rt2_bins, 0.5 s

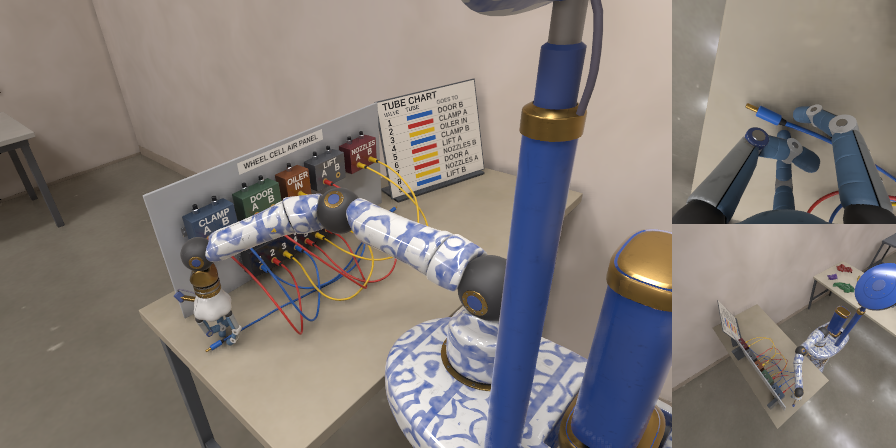R 607 270 15, 0 1 -100, -5 -100 -1, 31, tips 0 28 103, 18 11 146, -18 10 146. Base. Camera -238 599 814, 65 -57 -51, -69 -71 -9

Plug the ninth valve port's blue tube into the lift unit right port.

0 128 128 127 128 128 127 235 128 128 128 116 122 123 141 120 122 128 128 128
